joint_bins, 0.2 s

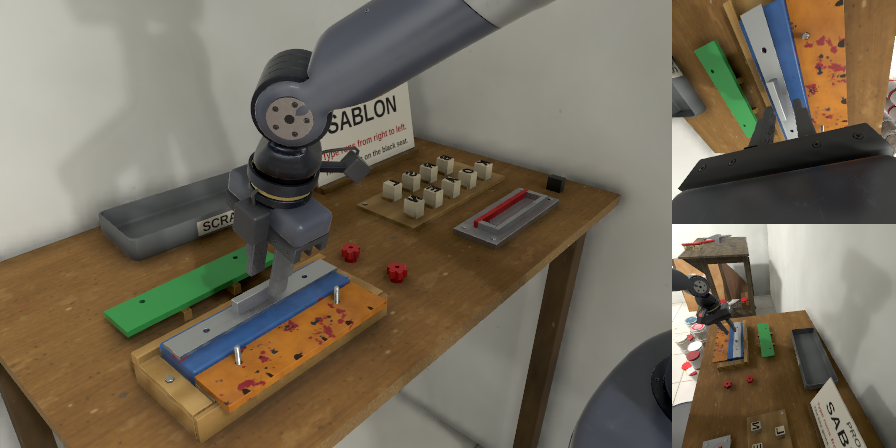R joints -34 34 89 -13 45 -49, 490 252 104, 28 0 -96, -96 -4 -28, 28. Torso joints 488. Base. Camera 44 571 455, 64 -61 -47, -69 -72 -1

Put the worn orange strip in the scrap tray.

114 118 159 65 92 197 66 128 128 128 128
